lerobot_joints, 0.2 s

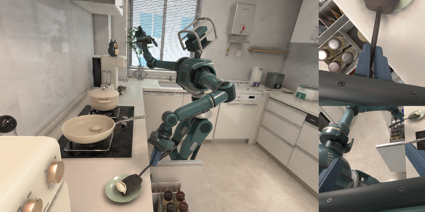R joints 87 28 -36 88 -48 89 -17, 386 -41 1384, -32 86 -40, 94 26 -20, 110. L joints 94 94 -116 83 -101 48 33, 380 661 916, 31 23 -92, 60 -80 0, 8. Torso joints 453. Camera 463 1301 1418, -13 -93 -34, -99 11 7
{"right_j1.pos": 87.4, "right_j2.pos": 27.7, "right_j3.pos": -36.4, "right_j4.pos": 87.8, "right_j5.pos": -48.1, "right_j6.pos": 89.2, "right_j7.pos": -17.3, "right_grip.pos": 100, "left_j1.pos": 94.2, "left_j2.pos": 94.2, "left_j3.pos": -116.1, "left_j4.pos": 83.5, "left_j5.pos": -100.8, "left_j6.pos": 48.5, "left_j7.pos": 32.7, "left_grip.pos": 7, "t1.pos": 453.0}

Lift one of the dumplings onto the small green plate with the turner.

{"right_j1.pos": 87.3, "right_j2.pos": 27.7, "right_j3.pos": -36.4, "right_j4.pos": 87.7, "right_j5.pos": -48.0, "right_j6.pos": 89.3, "right_j7.pos": -17.3, "right_grip.pos": 100, "left_j1.pos": 94.7, "left_j2.pos": 92.7, "left_j3.pos": -115.1, "left_j4.pos": 80.6, "left_j5.pos": -97.1, "left_j6.pos": 52.2, "left_j7.pos": 29.2, "left_grip.pos": 0, "t1.pos": 453.0}
